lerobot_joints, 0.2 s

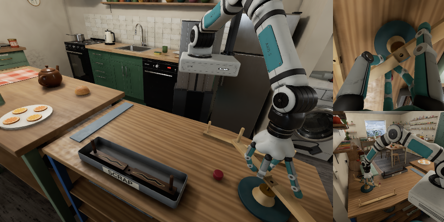R joints -19 54 81 0 42 86, 665 215 97, 6 2 -100, 40 -92 0, 26, tips 0 -23 146, 97 -32 142, 13 16 146, -13 16 146, -89 -29 145. Torso joints 822. Camera 1040 -64 510, -85 -10 -52, -15 99 4
{"j1.pos": -19.4, "j2.pos": 54.0, "j3.pos": 80.5, "j4.pos": 0.5, "j5.pos": 41.9, "j6.pos": 85.7, "grip.pos": 17, "thumb_x.pos": 0.0, "thumb_y.pos": -23.5, "thumb_z.pos": 146.5, "index_x.pos": 97.4, "index_y.pos": -31.8, "index_z.pos": 141.7, "middle_x.pos": 12.5, "middle_y.pos": 15.7, "middle_z.pos": 145.8, "ring_x.pos": -12.6, "ring_y.pos": 15.6, "ring_z.pos": 146.1, "little_x.pos": -89.2, "little_y.pos": -28.9, "little_z.pos": 144.7, "t1.pos": 822.4}

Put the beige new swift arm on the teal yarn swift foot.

{"j1.pos": -19.4, "j2.pos": 54.3, "j3.pos": 80.4, "j4.pos": 0.5, "j5.pos": 41.6, "j6.pos": 85.7, "grip.pos": 7, "thumb_x.pos": 0.0, "thumb_y.pos": 9.6, "thumb_z.pos": 123.5, "index_x.pos": 99.6, "index_y.pos": -32.5, "index_z.pos": 140.0, "middle_x.pos": 17.5, "middle_y.pos": -9.3, "middle_z.pos": 134.4, "ring_x.pos": -18.6, "ring_y.pos": -9.3, "ring_z.pos": 135.2, "little_x.pos": -89.3, "little_y.pos": -28.8, "little_z.pos": 144.6, "t1.pos": 822.4}
